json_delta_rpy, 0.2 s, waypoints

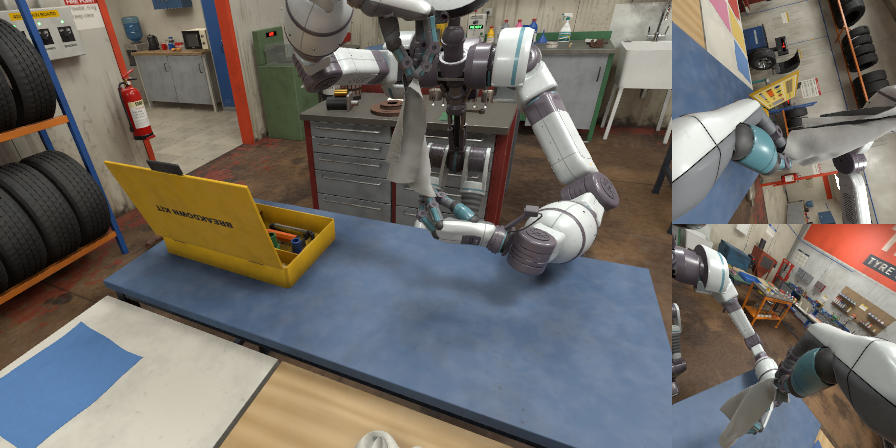R 743 53 521, -12 17 -98, -52 83 21, 0, tips 20 51 154, 31 66 155, 6 61 155. L 710 93 223, -60 -73 34, -72 67 17, 0, tips 20 -48 155, 31 -63 155, 6 -63 154. Base. Camera 1564 294 668, -76 -41 -51, -44 89 -7

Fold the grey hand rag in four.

{"right": {"position": {"x": 0.6, "y": -1.9, "z": -1.9}, "rotation": {"roll": 0.6, "pitch": 0.4, "yaw": -1.0}, "thumb": {"thumb_x": 2.7, "thumb_y": 21.1, "thumb_z": -7.6}, "index": {"index_x": -1.6, "index_y": -13.5, "index_z": -4.9}, "middle": {"middle_x": 1.1, "middle_y": -6.7, "middle_z": -3.1}}, "left": {"position": {"x": 0.2, "y": 0.9, "z": 1.7}, "rotation": {"roll": 1.0, "pitch": -0.2, "yaw": 0.0}, "thumb": {"thumb_x": 2.8, "thumb_y": -22.4, "thumb_z": -7.8}, "index": {"index_x": -2.2, "index_y": 14.1, "index_z": -5.8}, "middle": {"middle_x": 0.2, "middle_y": 4.7, "middle_z": -2.3}}}
